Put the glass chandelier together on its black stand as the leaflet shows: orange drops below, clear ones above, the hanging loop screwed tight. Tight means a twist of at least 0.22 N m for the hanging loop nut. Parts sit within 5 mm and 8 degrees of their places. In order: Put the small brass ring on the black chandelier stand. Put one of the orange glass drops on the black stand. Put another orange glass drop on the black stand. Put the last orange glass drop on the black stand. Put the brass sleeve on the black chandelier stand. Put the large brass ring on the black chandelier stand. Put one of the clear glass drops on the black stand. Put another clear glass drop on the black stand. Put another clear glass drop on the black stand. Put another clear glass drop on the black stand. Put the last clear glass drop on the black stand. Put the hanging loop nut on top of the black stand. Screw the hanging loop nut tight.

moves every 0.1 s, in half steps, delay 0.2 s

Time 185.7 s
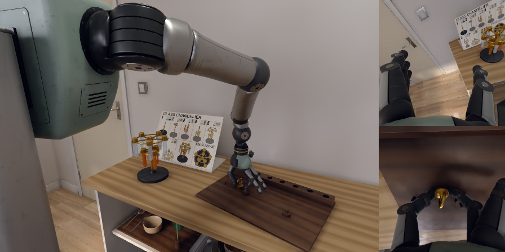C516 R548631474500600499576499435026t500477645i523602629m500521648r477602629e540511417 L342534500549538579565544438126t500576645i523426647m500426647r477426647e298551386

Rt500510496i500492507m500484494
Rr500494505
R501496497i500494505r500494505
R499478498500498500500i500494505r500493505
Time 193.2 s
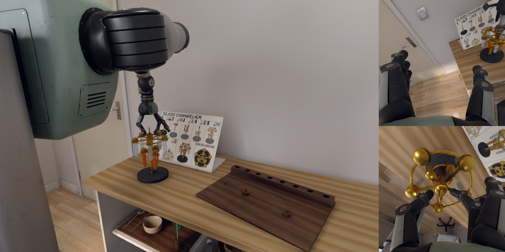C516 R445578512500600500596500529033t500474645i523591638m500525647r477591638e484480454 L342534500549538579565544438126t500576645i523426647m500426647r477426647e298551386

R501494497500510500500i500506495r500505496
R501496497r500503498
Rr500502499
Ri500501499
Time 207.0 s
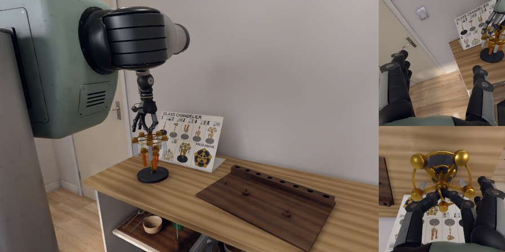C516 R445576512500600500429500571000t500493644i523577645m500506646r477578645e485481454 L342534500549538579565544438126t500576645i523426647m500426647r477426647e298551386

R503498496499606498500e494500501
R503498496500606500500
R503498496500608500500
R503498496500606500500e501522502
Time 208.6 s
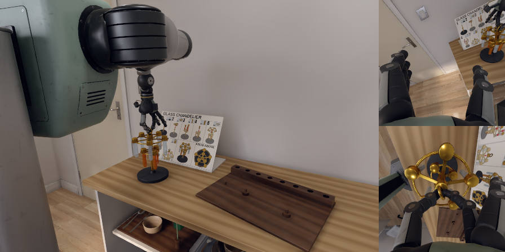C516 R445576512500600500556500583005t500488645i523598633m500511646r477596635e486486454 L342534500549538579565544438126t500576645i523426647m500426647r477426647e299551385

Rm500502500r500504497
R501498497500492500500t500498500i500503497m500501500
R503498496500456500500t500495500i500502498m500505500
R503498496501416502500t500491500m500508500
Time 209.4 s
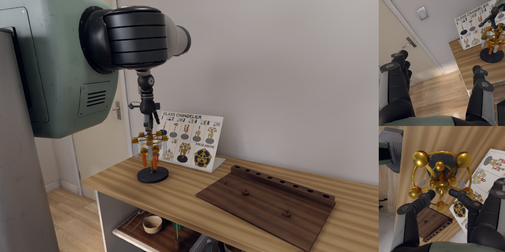C516 R445576512500600500487500599030t500476645i523601631m500523646r477602629e485481454 L342534500549538579565544438126t500576645i523426647m500426647r477426647e298551385

R501498497501394502500e484474499
R503498496501394502500
R501498497501394502500
R501498497501396502500
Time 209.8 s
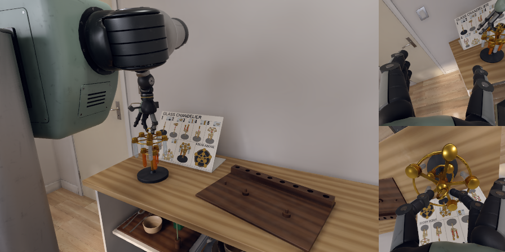C516 R445576512500600500420500559032t500475645i523601631m500524646r477602629e483475454 L342534500549538579565544438126t500576645i523426647m500426647r477426647e298551386

R504498498502396499500
R503498496502394499500e491494500
R501498497501394502500e498504501
R504498498499394503500e498504501
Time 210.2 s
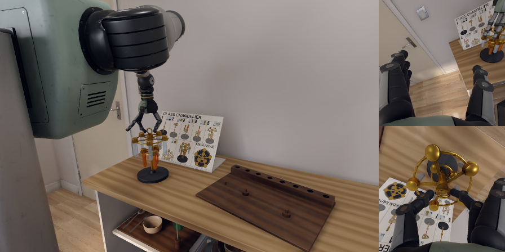C516 R445576512500600500401500484032t500475645i523601631m500524647r477602629e481471453 L342534500549538579565544438126t500576645i523426647m500426647r477426647e298551386

R504498498501394502500e494500501
R500498496501392502500e492500502
R500498496500394500500e494502501
R501498497502394499500e496506502
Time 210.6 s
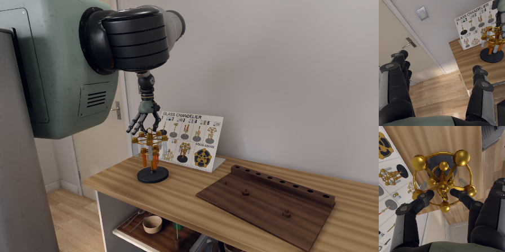C516 R445576512499600500443499418032t500475645i523601631m500524647r477602629e481471453 L342534500549538579565544438126t500576645i523426647m500426647r477426647e298551386

R501500497501394502500e498504501
R503498496501392502500e494498501
R503498496501394502500e494500501
R501498497501394502500e496506502
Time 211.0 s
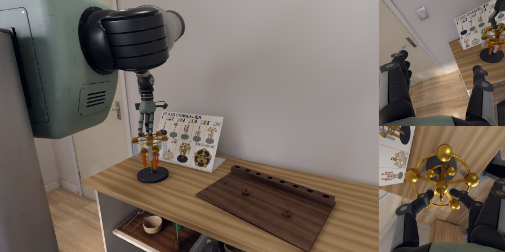C516 R445576512500600500528500404032t500475645i523601631m500524647r477602629e480471453 L342534500549538579565544438126t500576645i523426647m500426647r477426647e299551385

R501498497501394502500e499510503
R503498496502394499500e496504502
R503498496501394502500e494500501
R501498497501392502500e494500501
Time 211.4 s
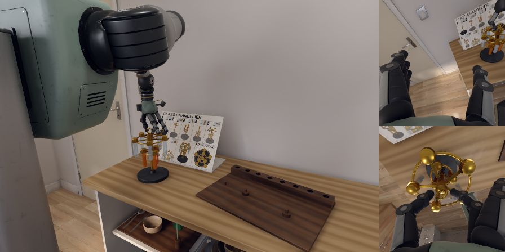C516 R445576512500600500583500444032t500475645i523601631m500524647r477602629e481472453 L342534500549538579565544438126t500576645i523426647m500426647r477426647e299551385

R501498497501394502500e494500501
R502498495500394500500e491496500
R503498496501394502500
R501498497501394502500t500501500i500502498m500498500
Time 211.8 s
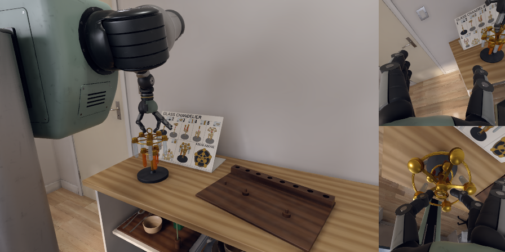C516 R445576512500600500598500521033t500474645i523601631m500524647r477602629e480470453 L342534500549538579565544438126t500576645i523426647m500426647r477426647e298551386

R501498497501394502500t500504500m500495500
R500498496501402502500
R503498496502438499500t500504500i500502498m500495500
Rt500504500m500495500
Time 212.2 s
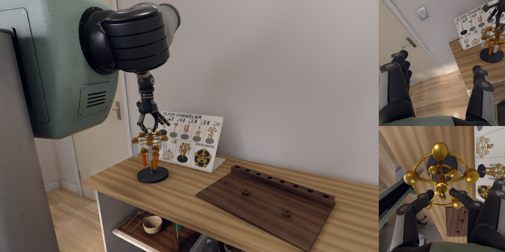C516 R445576512499600500555500584027t500477645i523600631m500521647r477602629e476465452 L342534500549538579565544438126t500576645i523426647m500426647r477426647e298551386

R502498499500498500500t500504500m500495500
Rt500504500
Rt500501500m500497499
Rm500499500
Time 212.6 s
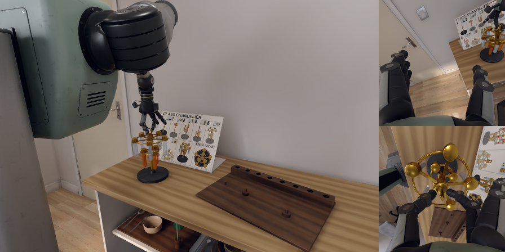C516 R445576512500600500546500589017t500481645i523600632m500516647r477602629e475464452 L342534500549538579565544438126t500576645i523426647m500426647r477426647e298551386

R502500495t500501500m500499500
Rt500504499i500501499m500494498r500498501
R501500497t500501500i500503497m500499500r500500499
Rt500503501i500503497m500497501r500501499
Rt500503500m500498501
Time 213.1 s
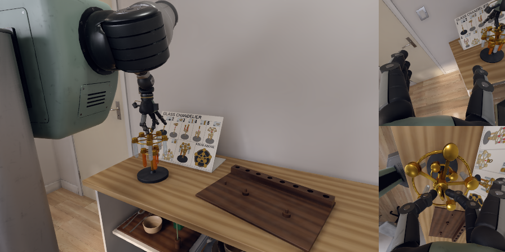C516 R445577512500600500546500589012t500483644i523599632m500512645r477601630e475464452 L342534500549538579565544438126t500576645i523426647m500426647r477426647e298551386

Rt500504500m500496500
Rt500505500m500495500
Rm500495500
Rt500504500m500495500
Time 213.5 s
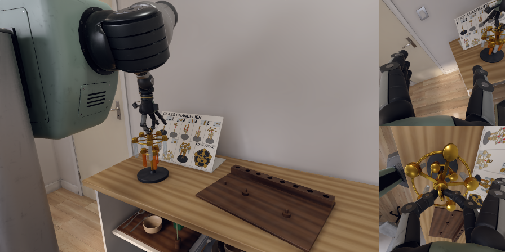C516 R445577512500600500546500589006t500486645i523599632m500510646r477603629e475465452 L342534500549538579565544438126t500576645i523426647m500426647r477426647e298551386

R503498496500506500500t500505500m500500499
R502498495500544500500t500505500m500500499
R500500496500584500500t500505500
R501498497500602500500t500502498i500503497m500492497r500499501
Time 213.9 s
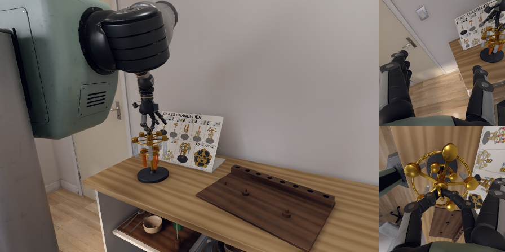C516 R445577512500600500551500586000t500490645i523599632m500508647r477603629e476465452 L342534500549538579565544438126t500576645i523426647m500426647r477426647e298551386

R501500497500606500500t500503498i500501499m500489496r500495505
R501500497500606500500t500503498i500499501m500489496r500494505
R501500497499606498500t500504498i500499501m500490496r500494505
R501500497499608498500i500499501r500495504
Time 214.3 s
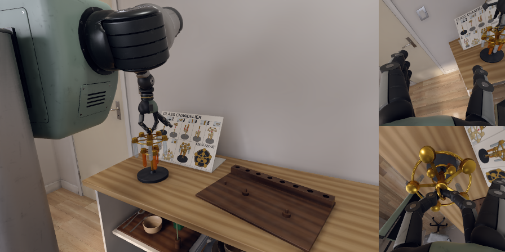C516 R445577512499600500596501527000t500491645i523598633m500506646r477601631e481471453 L342534500549538579565544438126t500576645i523426647m500426647r477426647e298551386

R501500497500606500500t500505498i500498502m500490496r500494504
R501500497500606500500t500506497i500497502m500489495r500494504
R501500497499606498500t500507497i500496503m500488495r500494504
R502500499499606498500i500496503m500486494r500493504
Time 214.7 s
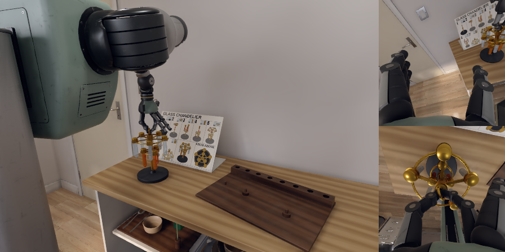C516 R445577512499600500586501449000t500491644i523596635m500505646r477593637e484478454 L342534500549538579565544438126t500576645i523426647m500426647r477426647e298551386

R502500499501608497500t500508496i500494504m500485493r500493504e501516502
R502500499501606497500t500509496r500493504e498504501
R502500499500606500500r500493504e498506501
R504500498500608500500i500496502r500494503e494502501
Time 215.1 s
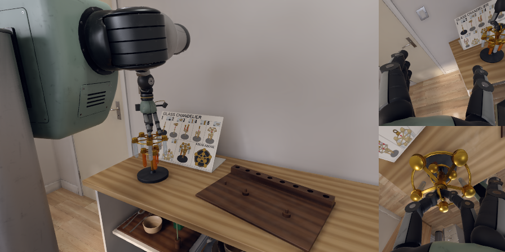C516 R445577512500600500524500403000t500492644i523590639m500505646r477585641e485481454 L342534500549538579565544438126t500576645i523426647m500426647r477426647e298551386

R504500498500608500500i500496502e496494500
R504500498499606498500i500495503r500497501
R505500497499606498500i500495502e498504501
R505500497499606498500i500496502e494498501
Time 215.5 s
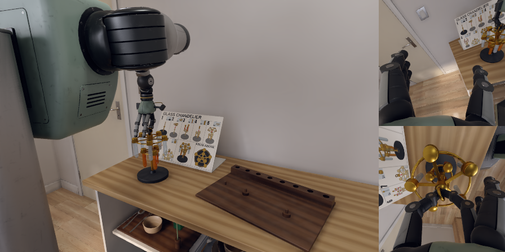C516 R445577512499600500447500415000t500492644i523585642m500505646r477579645e485482454 L342534500549538579565544438126t500576645i523426647m500426647r477426647e298551386

R505500497499606498500i500497501e494498501
R505500497499608498500i500496501e498502501
R505500497501608497500e500498500
R504500496501608497500i500498501e500500500
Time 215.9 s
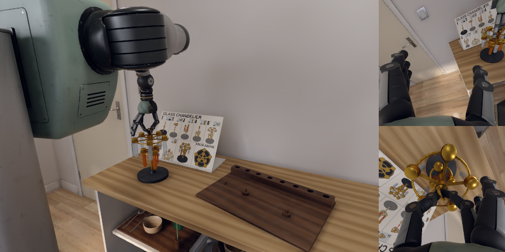C516 R445577512499600500401499488000t500492644i523579644m500505646r477578645e484481454 L342534500549538579565544438126t500576645i523426647m500426647r477426647e298551386

R504500496499606498500e498504501
R504500496500606500500e494500501
R504500496500606500500e494502501
R504500496499606498500e498504501
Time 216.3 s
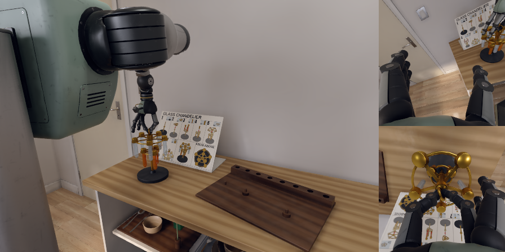C516 R445577512500600500417500555000t500492644i523578645m500505646r477578645e485481454 L342534500549538579565544438126t500576645i523426647m500426647r477426647e298551386

R504500496499606498500e498504501
R504500494499606498500e498504501
R504500494500606500500
R502500495500606500500
